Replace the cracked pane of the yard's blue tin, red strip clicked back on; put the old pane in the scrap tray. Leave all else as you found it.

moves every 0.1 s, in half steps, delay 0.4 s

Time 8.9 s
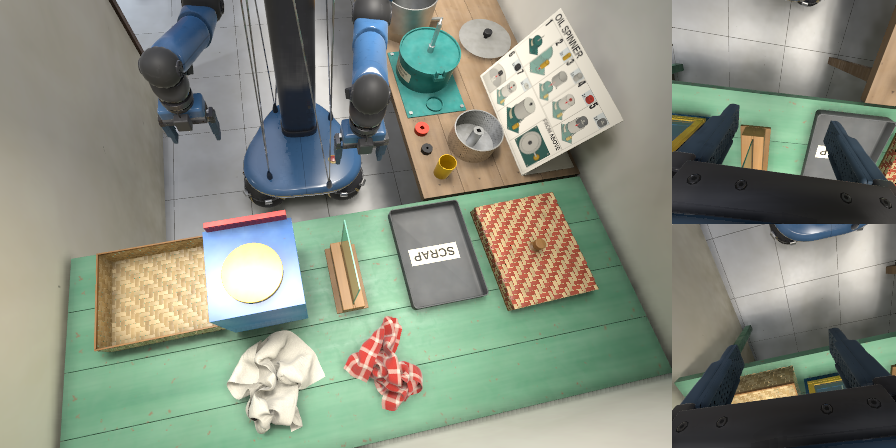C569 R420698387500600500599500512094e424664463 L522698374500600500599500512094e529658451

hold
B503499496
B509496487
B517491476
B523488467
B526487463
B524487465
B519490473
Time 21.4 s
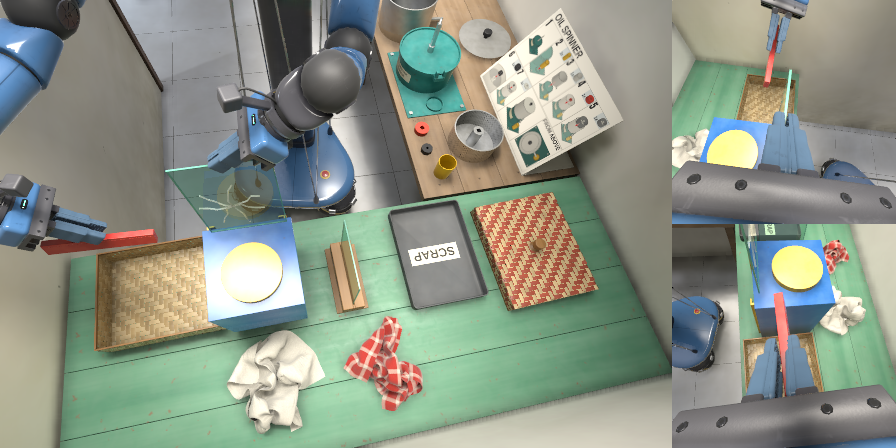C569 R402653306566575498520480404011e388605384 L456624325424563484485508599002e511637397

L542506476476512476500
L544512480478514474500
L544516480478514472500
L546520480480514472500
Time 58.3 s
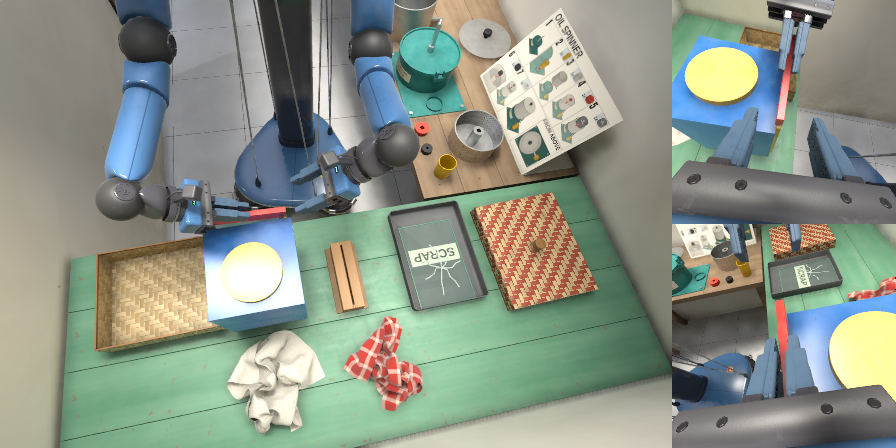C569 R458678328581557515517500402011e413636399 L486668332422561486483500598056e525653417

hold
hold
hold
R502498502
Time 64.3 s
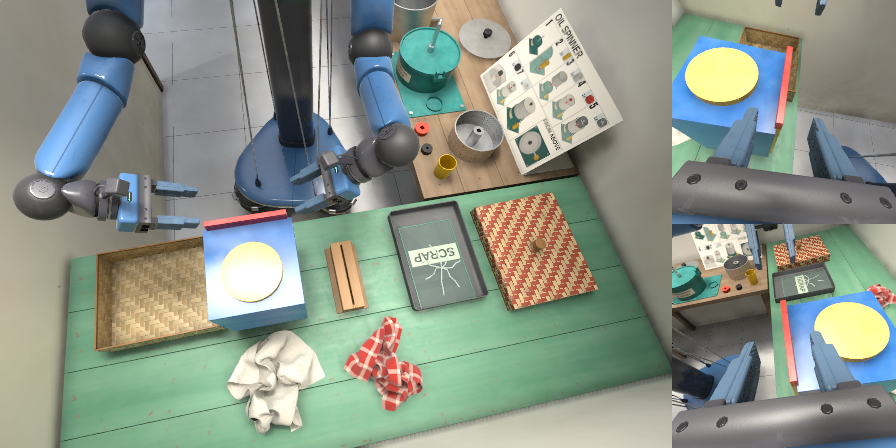C569 R437664324584552515517500402056e402629394 L486668332422561486483500598056e525653417

hold
hold
hold
hold
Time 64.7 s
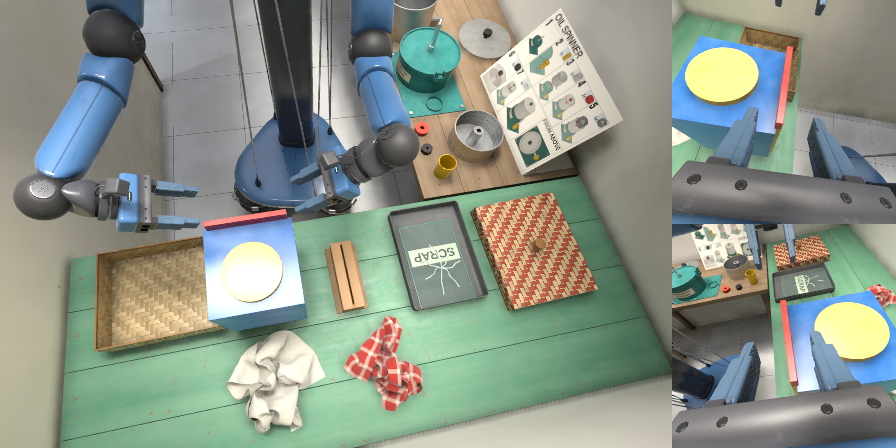C569 R437664324584552515517500402056e402629394 L485668332422561486483500598056e525653417

done
